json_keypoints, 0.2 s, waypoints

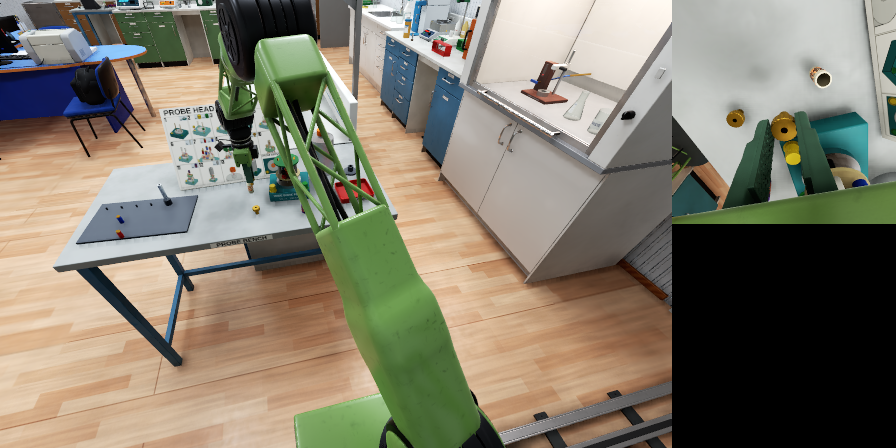R 915 283 91, 0 0 -100, 100 -10 0, 23. Base. Camera 20 176 679, 71 -16 -69, -22 -97 0
{"arm": {"points": [914.8, 283.2, 210.9, 893.2, 285.6, 90.9, 936.4, 281.4, 90.9]}, "base": [0.0, 0.0, 0.000]}

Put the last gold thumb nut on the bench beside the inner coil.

{"arm": {"points": [911.7, 302.5, 183.0, 893.2, 308.3, 63.0, 930.0, 297.2, 62.9]}}
